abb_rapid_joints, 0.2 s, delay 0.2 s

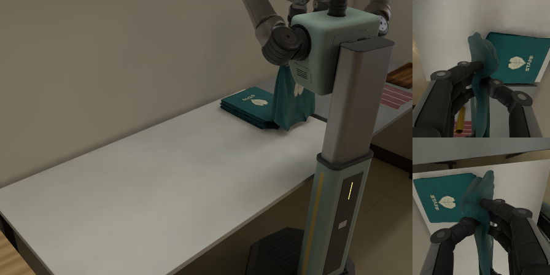R joints 142 51 -124 142 -71 22 -16, 371 -234 364, 6 0 -100, -98 -20 -6, 3, tips 0 -7 142, 23 7 145, 0 14 147, -23 7 145. L joints 126 2 -97 123 -67 24 44, 329 -55 363, 6 1 -100, 98 19 6, 3, tips 0 7 142, 23 -7 145, 0 -14 147, -23 -8 145. Torso joints 844. Base. Camera -1066 1262 1064, 73 -46 -51, -52 -85 2
T_ROB_R: MoveAbsJ [142.2,51.2,-124.3,142.1,-70.9,21.8,-15.8], vmax, fine, tool0;
T_ROB_R: g_MoveTo 3.4;
T_ROB_R: Set_thumb [0.0,-6.8,142.1];
T_ROB_R: Set_index [23.0,6.7,144.6];
T_ROB_R: Set_middle [0.0,14.3,147.1];
T_ROB_R: Set_ring [-23.0,7.4,144.7];
T_ROB_L: MoveAbsJ [125.8,2.1,-97.2,122.7,-67.3,23.9,44.3], vmax, fine, tool0;
T_ROB_L: g_MoveTo 3.5;
T_ROB_L: Set_thumb [0.0,7.4,142.2];
T_ROB_L: Set_index [23.0,-6.5,144.8];
T_ROB_L: Set_middle [0.0,-13.8,147.5];
T_ROB_L: Set_ring [-23.0,-7.7,145.3];
Set_torso [843.9];
Set_base [0.0,0.0,0.0];

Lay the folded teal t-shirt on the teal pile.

T_ROB_R: MoveAbsJ [140.0,50.7,-126.6,142.2,-69.1,18.8,-15.8], vmax, fine, tool0;
T_ROB_R: g_MoveTo 0.0;
T_ROB_R: Set_thumb [0.0,3.9,136.3];
T_ROB_R: Set_index [23.0,1.7,142.6];
T_ROB_R: Set_middle [0.0,2.2,142.9];
T_ROB_R: Set_ring [-23.0,3.2,142.9];
T_ROB_L: MoveAbsJ [123.2,1.5,-98.9,122.7,-66.5,21.6,44.8], vmax, fine, tool0;
T_ROB_L: g_MoveTo 0.0;
T_ROB_L: Set_thumb [0.0,-3.7,136.7];
T_ROB_L: Set_index [23.0,-2.6,143.0];
T_ROB_L: Set_middle [0.0,-1.8,143.1];
T_ROB_L: Set_ring [-23.0,-2.9,142.8];
Set_base [0.1,0.0,0.0];
